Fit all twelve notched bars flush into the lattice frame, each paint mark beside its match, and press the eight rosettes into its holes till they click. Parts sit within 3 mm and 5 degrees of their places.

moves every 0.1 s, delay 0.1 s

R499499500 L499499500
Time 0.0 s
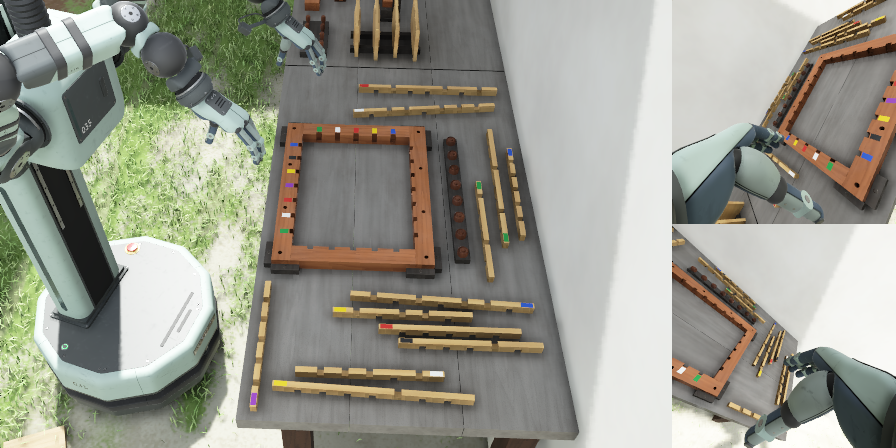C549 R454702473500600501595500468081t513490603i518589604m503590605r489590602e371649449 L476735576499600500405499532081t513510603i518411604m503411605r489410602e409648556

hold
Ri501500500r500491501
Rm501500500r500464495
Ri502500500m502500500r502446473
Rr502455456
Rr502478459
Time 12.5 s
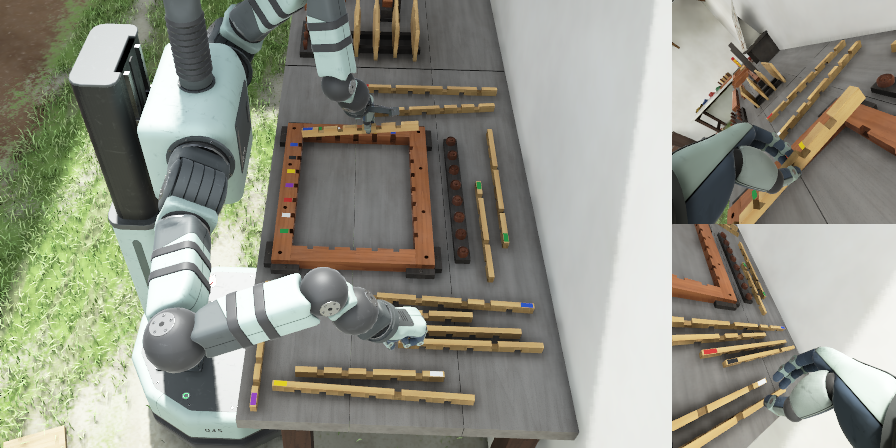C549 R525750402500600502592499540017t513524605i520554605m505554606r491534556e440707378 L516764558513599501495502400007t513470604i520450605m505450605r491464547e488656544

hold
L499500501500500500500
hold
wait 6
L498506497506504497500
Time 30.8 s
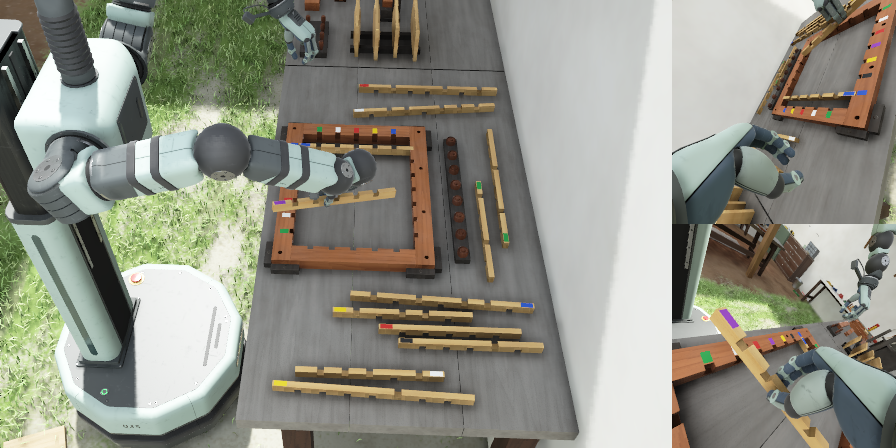C549 R494765502490599497470500595007t513531604i520550604m506550605r491536547e451686453 L475750605500600500411499546017t512475604i520446605m506446605r492466555e406652603

R516499542500518501500t502522490i498490496
R512499531500514501500
R508499522500510500500
R504500512500506499500t502521491i499491497m497488494
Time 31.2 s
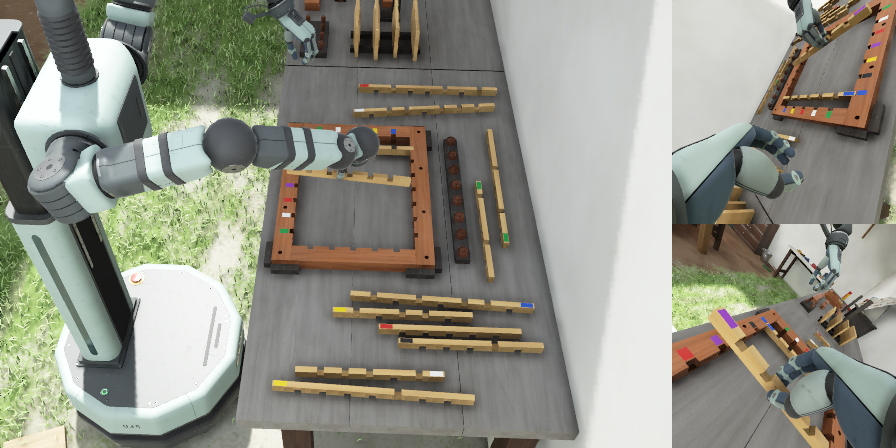C549 R501765522488599500499500600006t513531604i519550604m507549605r491536547e452692463 L475750605500600500411499546017t512475604i520446605m506446605r492466555e406652603

hold
hold
hold
Rt502520491m501489494
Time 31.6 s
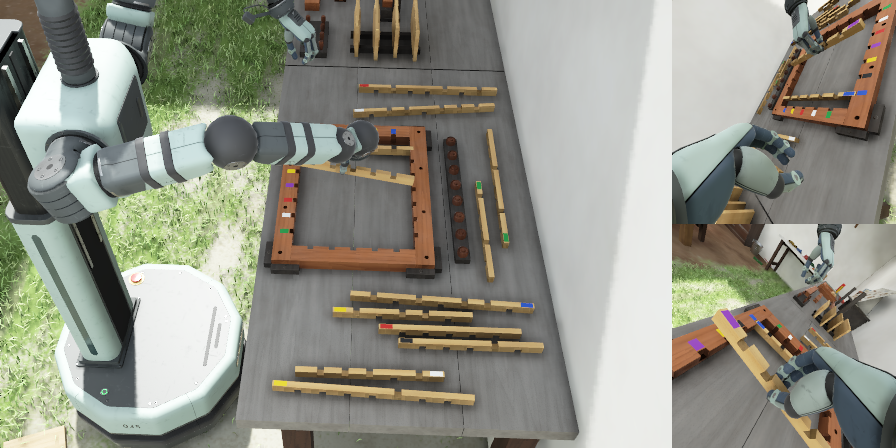C549 R502765524488599500502500600007t513531604i520551605m504549605r491536547e452692464 L475750605500600500411499546017t512475604i520446605m506446605r492466555e406652603

hold
hold
R501500498504497501500
R503501497508494502500
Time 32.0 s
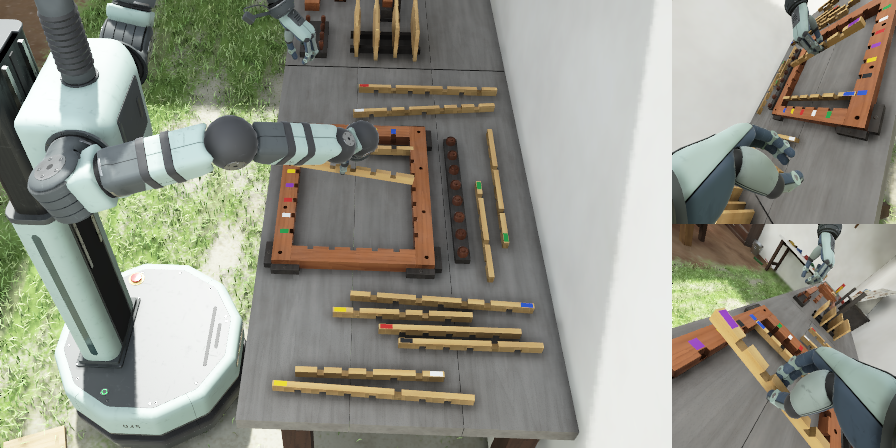C549 R502765524488599500502500600007t513531604i520550605m506550605r491536547e452692464 L475750605500600500411499546017t512475604i520446605m506446605r492466555e406652603

R504502495510492503500t501519492
R503502495509492503500
R501503497506495502500m498489495
R499505499503497500500i498492497
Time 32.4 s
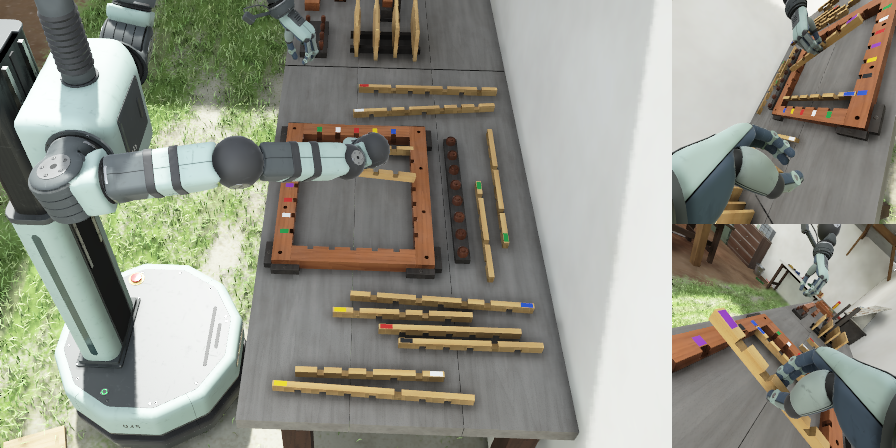C549 R504767523483598511491487599007t513531604i520550605m506549605r491536547e454705462 L475750605499600500411499546017t512475604i520446605m506446605r492466555e406652603

R498509500
R499511499
R498509499
R498504499500502500500i499490497
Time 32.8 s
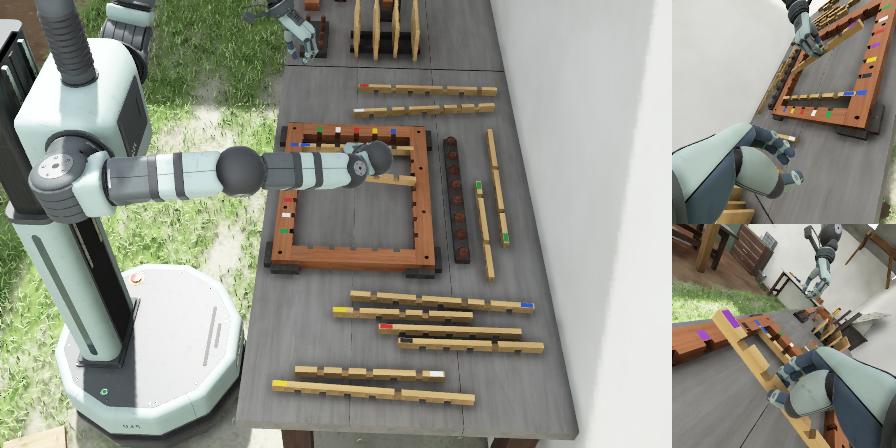C549 R504770523483598512490486598007t513531604i519551605m505549605r491536547e455708462 L475750605500600500411500546017t512475604i520446605m506446605r492466555e406652603

R498501499500503500500
R498500498499504500500
R498500498499505500500
R498500499500505500500
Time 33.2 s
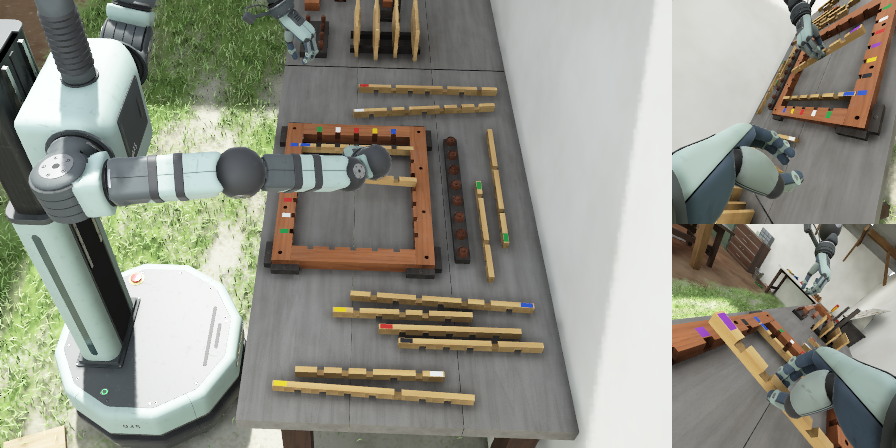C549 R504772523484598513493486599007t513531604i520550605m505549605r491536547e455707462 L475750605500600500411499546017t512475604i520446605m506446605r492466555e406652603

R498500499500504500500t501517493i499492496m499490495
R498499499500504500500i499492497
R499499499500504500500t501516494i499493497m500491496
R499500499500504500500t501518493i499492497m500490495
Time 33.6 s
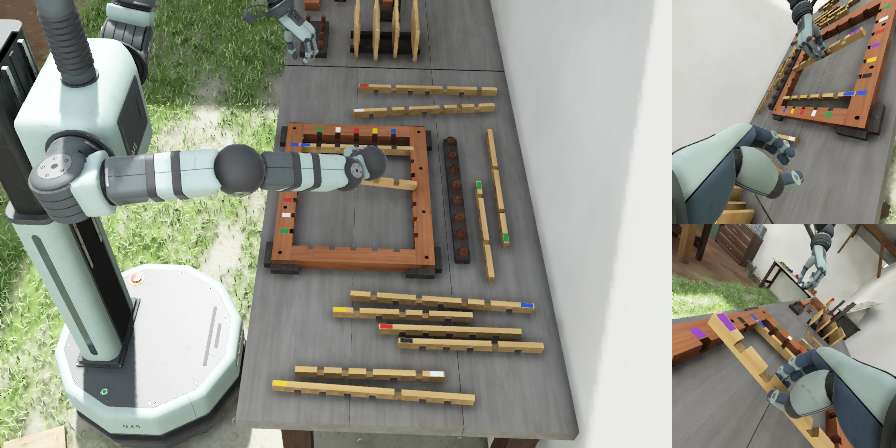C549 R504772523484598514501486599007t513531604i520550605m504549605r491536547e454703460 L475750605500600500411499546017t512475604i520446605m506446605r492466555e406652603

R499500498500504499500t501520492i498491497
R499499498500503499500
R498499499500502500500
hold
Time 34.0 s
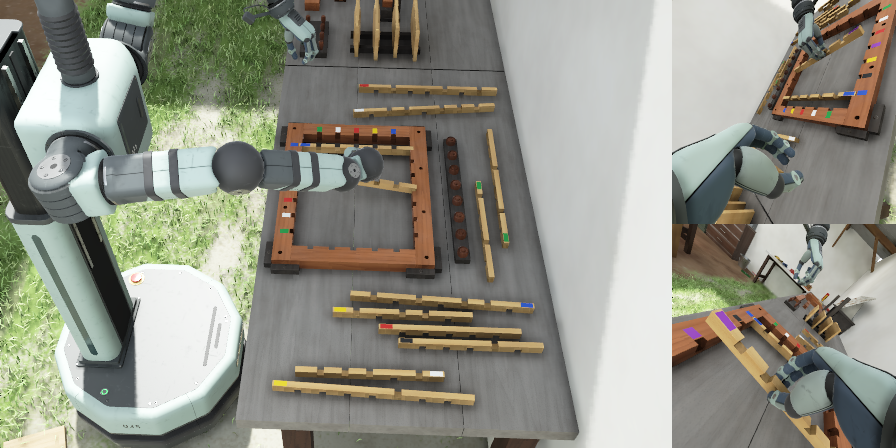C549 R504772522486598514505487599007t512531604i519550605m504550605r491536547e454701459 L475750605500600500411499546017t512475604i520446605m506446605r492466555e406652603

Rt503519492
R499499499
hold
Rt502518493i499492497
hold
R498502501498497498500
R498505502496495496500
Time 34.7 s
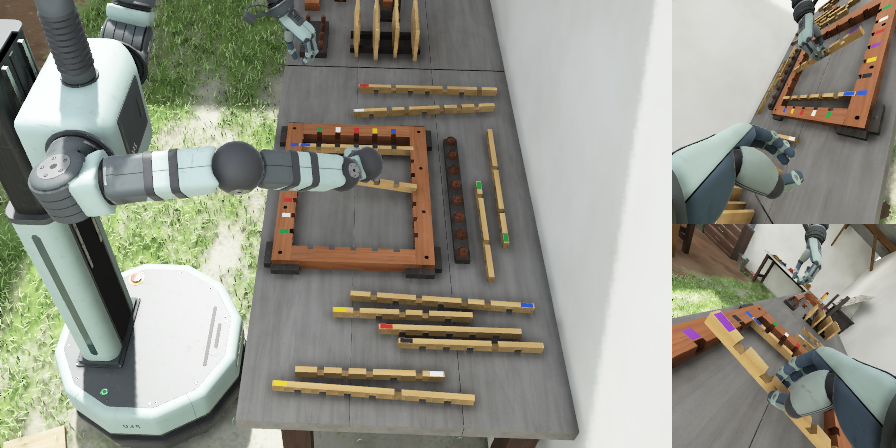C549 R504772522485598514506487599007t512530604i519550605m504550605r491536547e454701459 L475750605500600500411499546017t512475604i520446605m506446605r492466555e406652603

R497508502496494493500
R497510501498495491500
R497509500499498491500
R498506499500500492500e500494499
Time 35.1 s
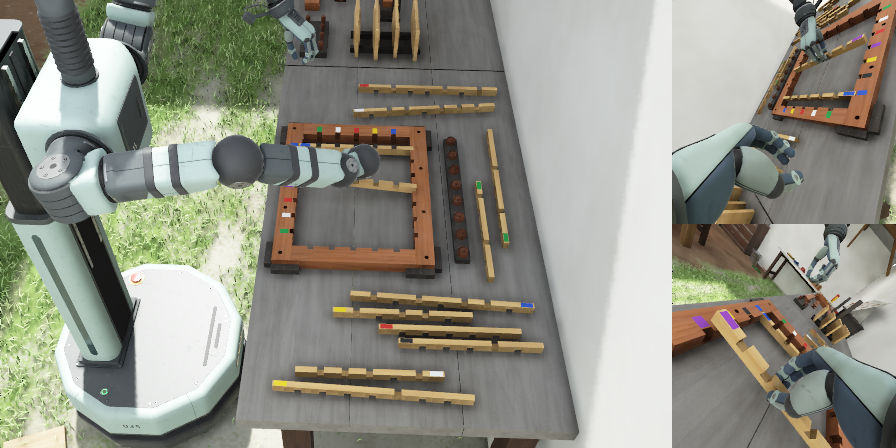C549 R504776523493599509497491600007t513530604i519550605m504549605r491536547e454701462 L475750605500600500411499546017t512475604i520446605m506446605r492466555e406652603

R498504499500500494500e501497498
R499503499e499501497
R499502498500499498500
hold
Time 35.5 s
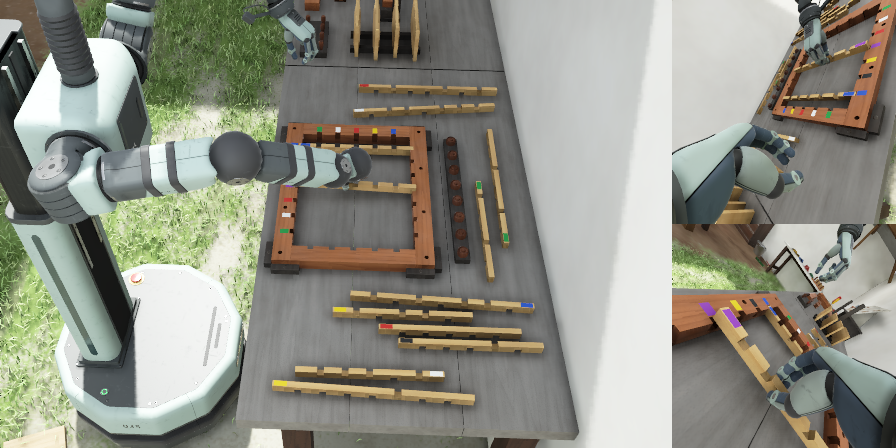C549 R504778523501600509497491600007t513530604i519550605m504549605r491536547e454698461 L475750605500600500411499546017t512475604i520446605m506446605r492466555e406652603

R499501497499499499500
R499501496500498499500
R499502496500498499500
R499501496
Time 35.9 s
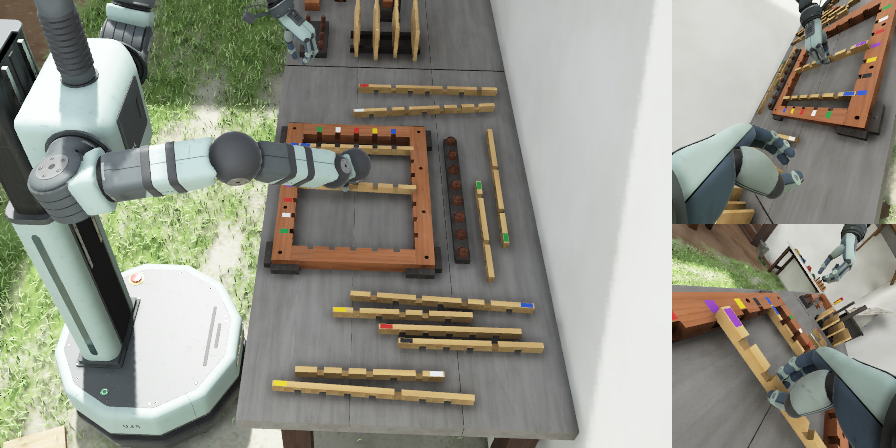C549 R504779523503600509494491599007t513531604i519551605m504549605r491536547e454698461 L475750605500600500411499546017t512475604i520446605m506446605r492466555e406652603

R499501496500499500500
R499501496500499500500t500518492i499489496
R499501498500500500500
R498501500500502501500
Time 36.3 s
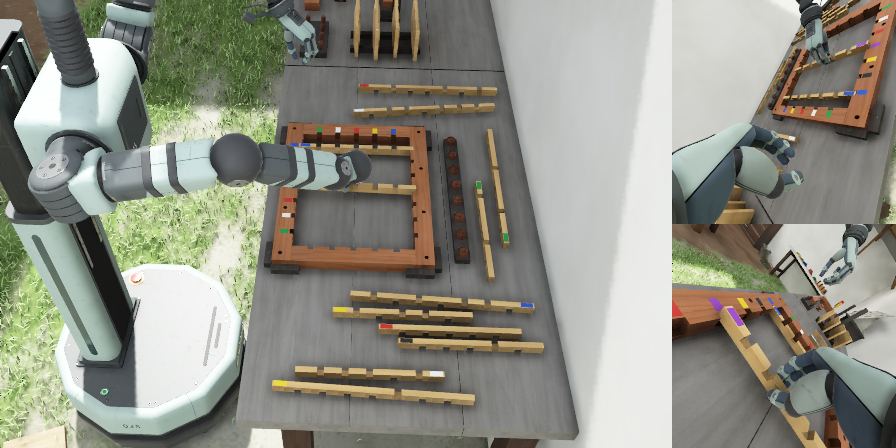C549 R504779523503600509492491599007t513531604i519551605m504550605r491536547e454699460 L475750605500600500411499546017t512475604i520446605m506446605r492466555e406652603

R498501501t500519492m500489495
R498500501500501500500m500488494
Rt500520491
Rm500489495
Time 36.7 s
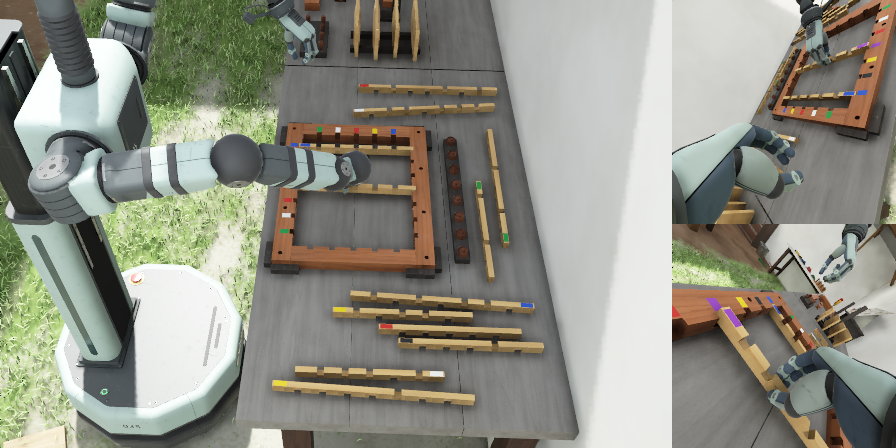C549 R504780523502600509495491599007t513531604i520551605m505550605r491536547e454699461 L475750605499600500411499546017t512475604i520446605m506446605r492466555e406652603

R499499499500500500500t500519492
R499499499
Rt500518493i498490496m499490495
R498501500t500517493i498491496
R498504500500500501500m499491495
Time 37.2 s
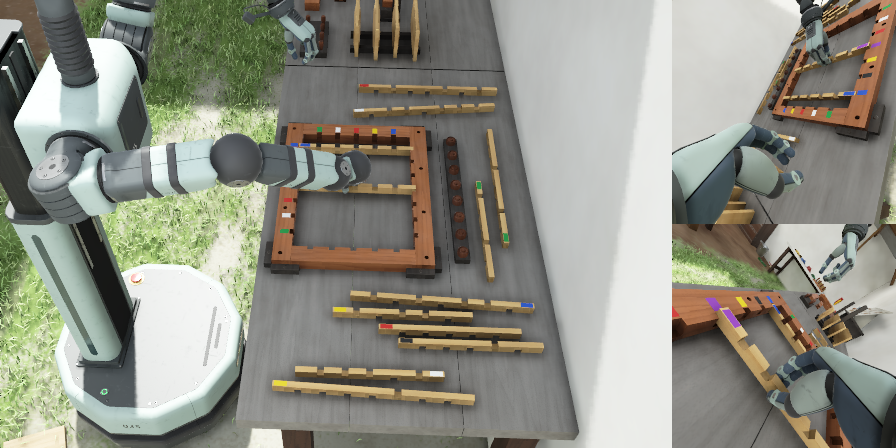C549 R504780523503600509495492600007t513531604i520551605m505549605r491536547e454699461 L475750605500600500411499546017t512475604i520446605m506446605r492466555e406652603

R499505499m500491496
R499504499t500519491i499490496m500490495
R499503499t501522490i499489496m500489495
R499503499
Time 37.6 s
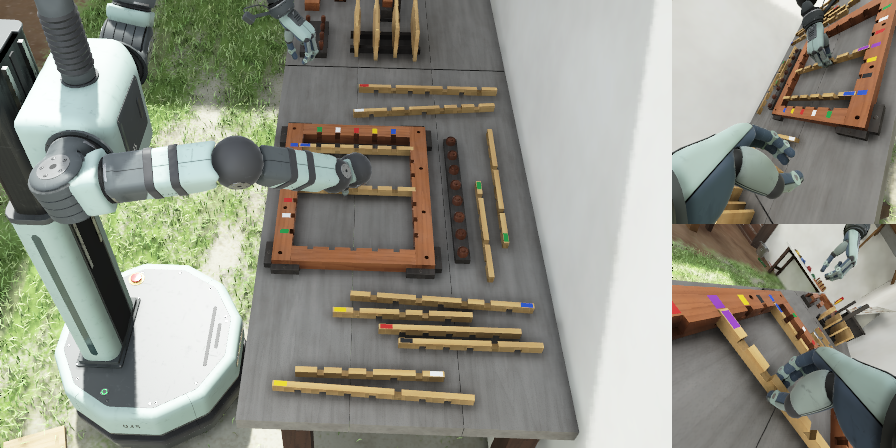C549 R504782523501600508495492600007t513530604i519550604m505549605r491536547e454701461 L475750605500600500411499546017t512475604i520446605m506446605r492466555e406652603

Rt501523489i498488495m499488494
hold
Rt500522490
hold
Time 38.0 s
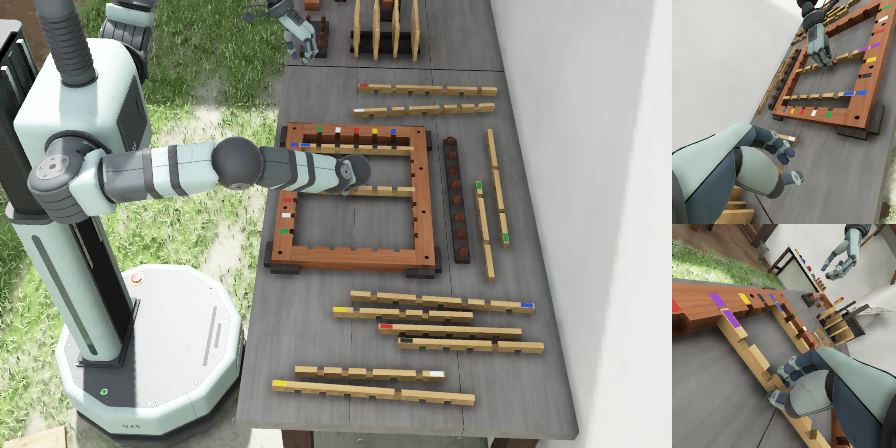C549 R504782523502600508495492600006t513531604i519550604m505549605r491536547e454701461 L475750605500600500411500546017t512475604i520446605m506446605r492466555e406652603

Rt501523489
hold
R499502499t501518493i499491497m500491496
Rt500506498i500497499m500497499
Rt500499500i500501500m500501500
hold
Rt500499500i500501500m500501500
Ri500501500m500501500
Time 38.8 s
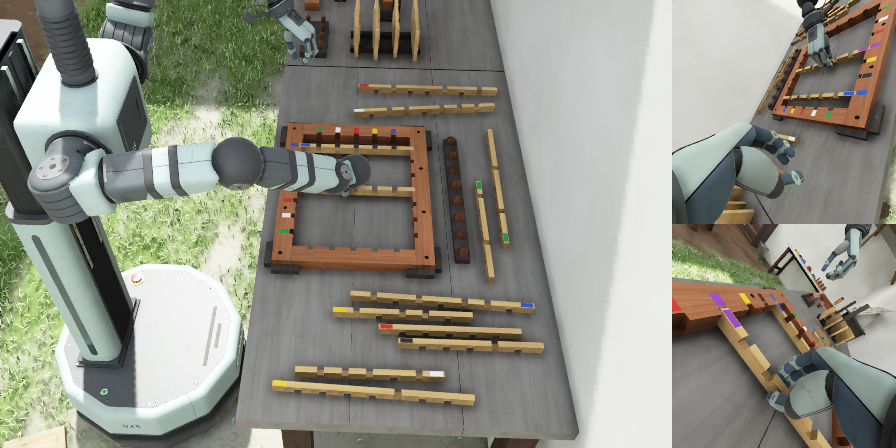C549 R504783523502600508495492600010t512529604i519552605m504551605r491536547e454702461 L475750605500600500411499546017t512475604i520446605m506446605r492466555e406652603

Rt500498500i500502500m500502500
hold
R499497499
R499492499t500498500m500501500r500499503
R498484499t500498500m501501500r500498505
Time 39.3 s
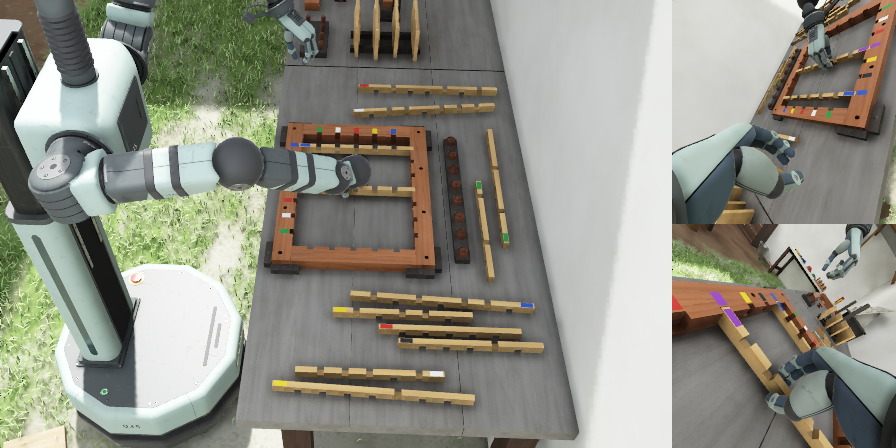C549 R504782523502600508495492600014t512527604i519554605m504553605r491536547e454701461 L475750605499600500411499546017t512475604i520446605m506446605r492466555e406652603

R498476499m501501500r500498506
R499471500i501500501m501501500r500499505
R499472500t500499501r500500504
R499475499
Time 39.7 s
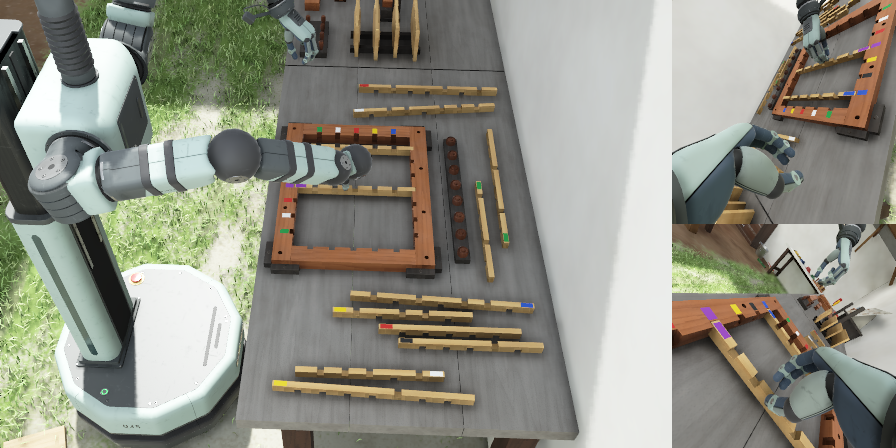C549 R504773523502600509495492600016t512525604i520554605m505554605r491534553e453693460 L475750605500600500411499546017t512475604i520446605m506446605r492466555e406652603

R498484499
hold
hold
hold
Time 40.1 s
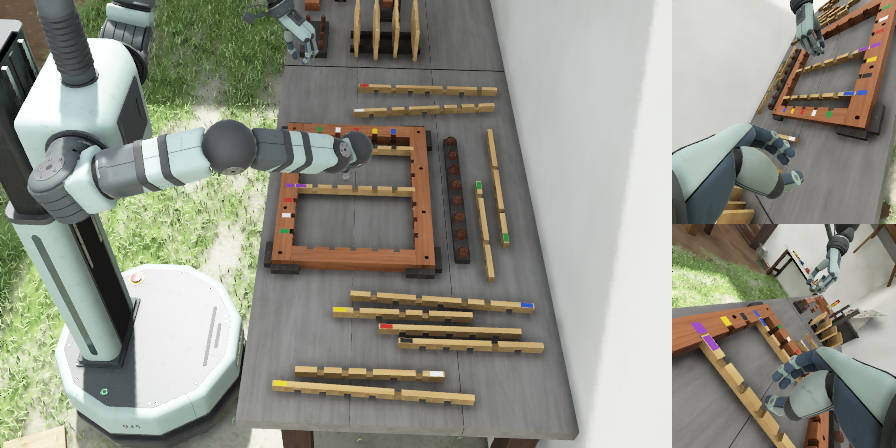C549 R503767523502600508495492600017t512524605i520554606m505554605r491534555e452690460 L475750605500600500411499546017t512475604i520446605m506446605r492466555e406652603

B503502500
B511508500
B523516500
B534525500
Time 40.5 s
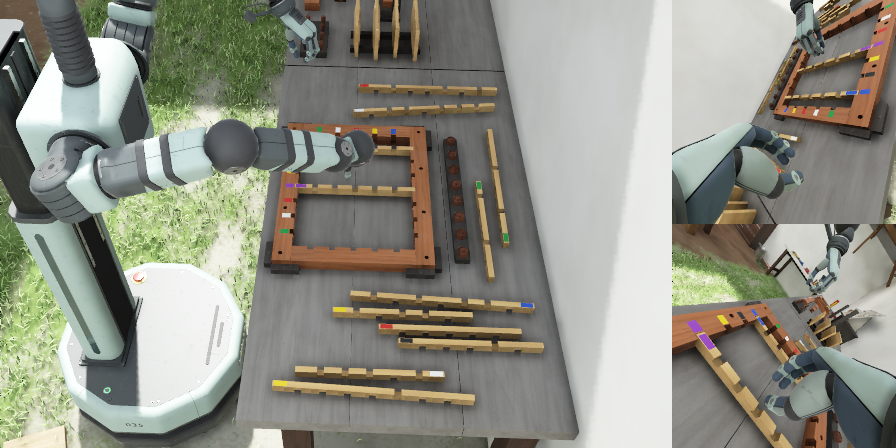C549 R507767525502600509495491599017t512524605i520554606m505554605r491534555e457691463 L479749607500600501411500546017t512475604i520446605m506446605r492466555e411653606

B543531500
B548535500
R499499500 B550536501
B549535501
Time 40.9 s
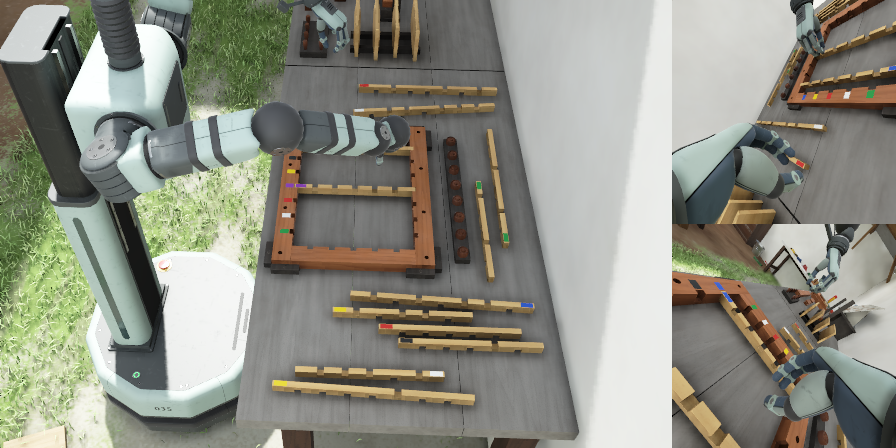C549 R525768538501600508495492600017t512524605i520554606m505554605r491534555e471691472 L497750619499600500411499546017t512475604i520446605m506446605r492466555e426653615

B544532500
B536527500
B526519500
B515510500
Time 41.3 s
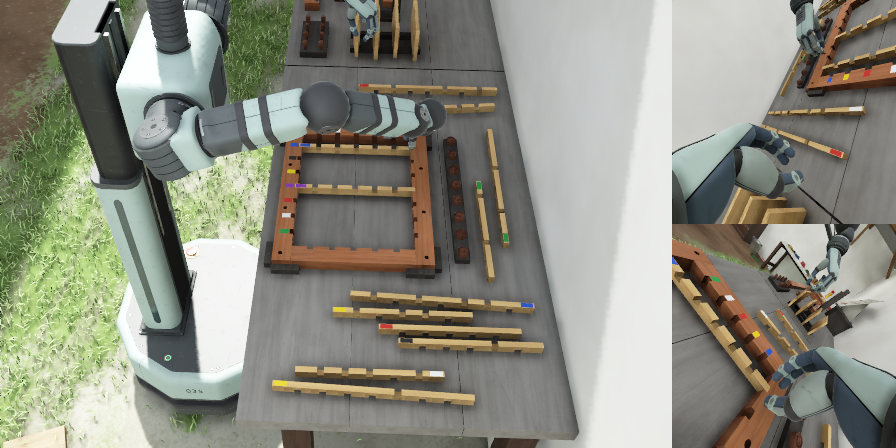C549 R544768550501600508495492600017t512524605i520554606m505554605r491534555e490690485 L515750632499600500411499546017t512475604i520446605m506446605r492466555e444652628

hold
hold
hold
hold
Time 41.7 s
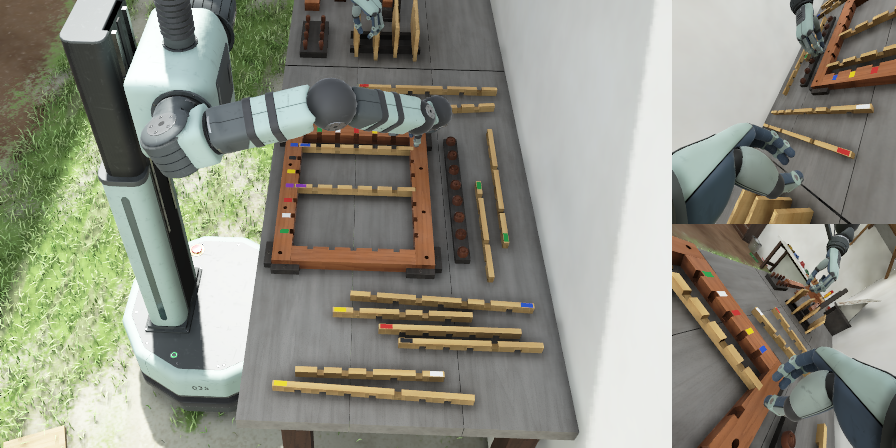C549 R545767550502600509495491599017t512524605i520554606m505554605r491534555e494690487 L516749632500600501411500546017t512475604i520446605m506446605r492466555e447652630

hold
hold
hold
hold
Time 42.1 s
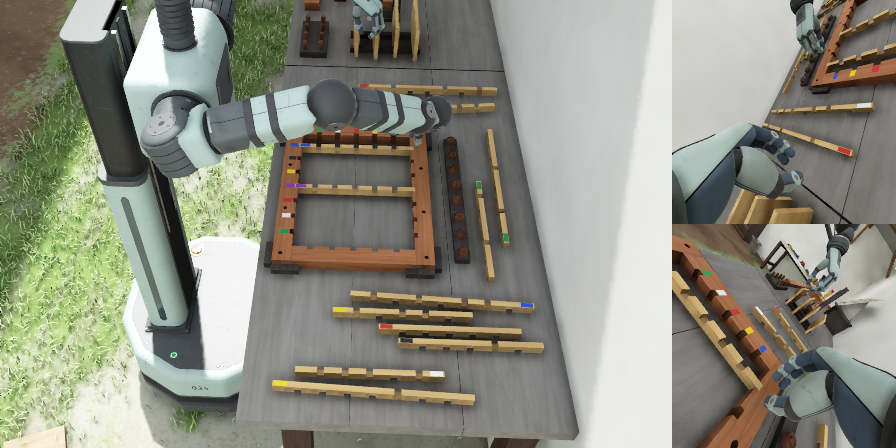C549 R545768551501600508495492600017t512524605i520554606m505554605r491534555e494691488 L517750633499600500411499546017t512475604i520446605m506446605r492466555e448652631

hold
hold
R497500491500505500500 L504503493500505500500e513503497
R495500481501511500500 L510507485500512500500e525506494
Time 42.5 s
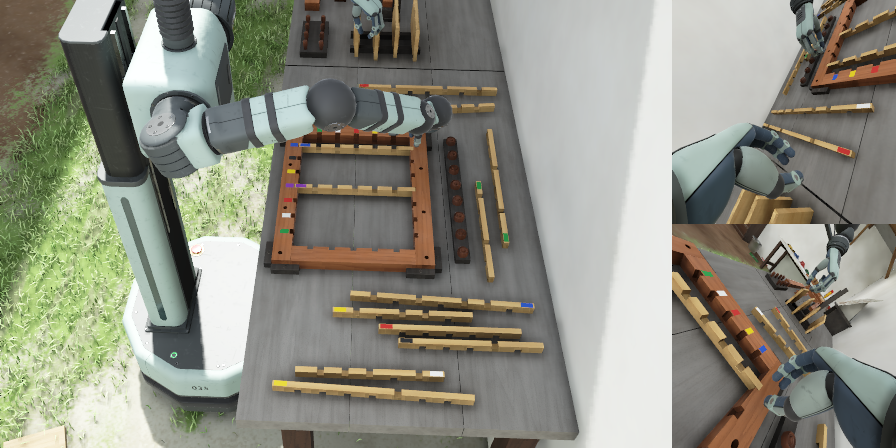C549 R545767551502600509495492600017t512524605i520554606m505554605r491534555e494690488 L517750633500600500411500546017t512475604i520446605m506446605r492466555e448652631

R494499469501518500500 L517511476500519500500e533513495
R492500461501524500500 L522515468500524500500
R490500452502530499500 L528520461500530500500
R488500445502534499500 L532523457500535500500e547534495
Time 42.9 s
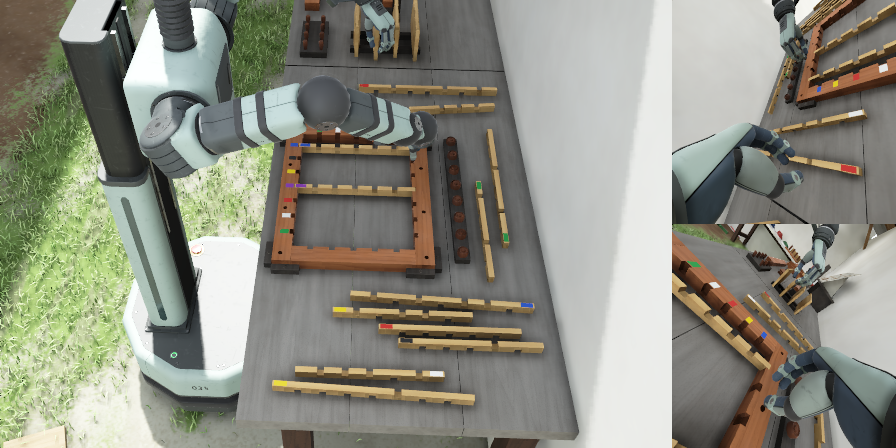C549 R543768537504599509524490596017t512524605i520554606m505554605r491534555e491681478 L525755622499600500429499570017t512475604i520446605m506446605r492466555e460657629

R488500442502537499500 L533524454500537499500e549540490
R488501441502537498500 L532523455500536499500e547543484
R487501441501537498500 L527523461500531500500
R487500441501537498500 L521523469500524500500
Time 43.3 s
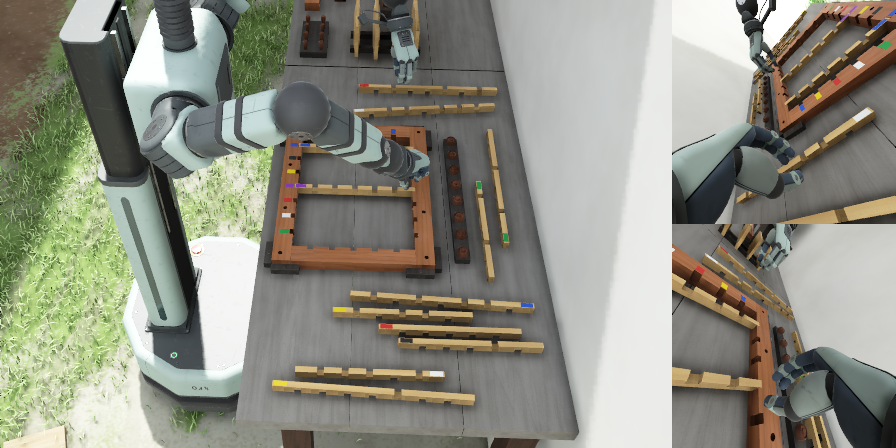C549 R539768510511599508575486565017t512524605i520554606m505554605r491534555e480670458 L541767602500600500478499598017t512475604i520446605m506446605r492466555e483676623

R488500442501537498500 L512521482500515499500
R488500443501537498500 L505518492500507499500
R488499442500538497500 L501510498
R489499442500538497500e494494498
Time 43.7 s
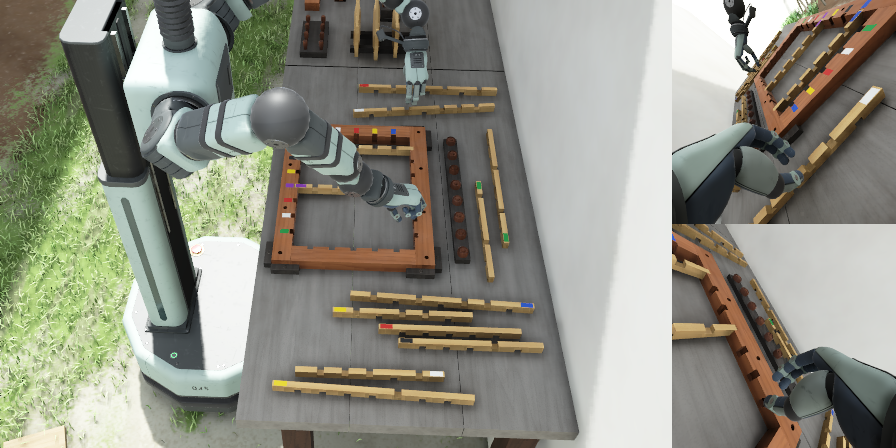C549 R535768488516599504596483523017t512524605i520554606m505554605r491534555e475667452 L545774598500600501492499600017t512475604i520446605m506446605r492466555e489685620

R489500442499537497500e499496504
R489501442499538498500e505497511
R490500442499538498500
R491499443499538497500
